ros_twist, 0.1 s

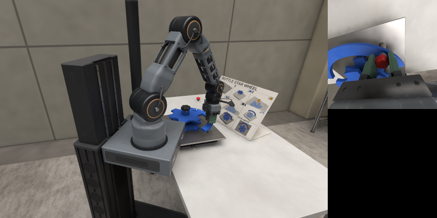R 298 309 131, 0 0 -100, 46 -89 0, 30. Base. Camera 306 -607 607, -26 87 -42, 96 29 0

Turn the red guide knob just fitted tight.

twist: {linear: {x: 0.000, y: 0.000, z: 0.000}, angular: {x: 0.00, y: 0.00, z: -0.78}}
gripper: {position: 0.020}
cmd_vel: {linear: {x: 0.000, y: 0.000}, angular: {z: 0.00}}
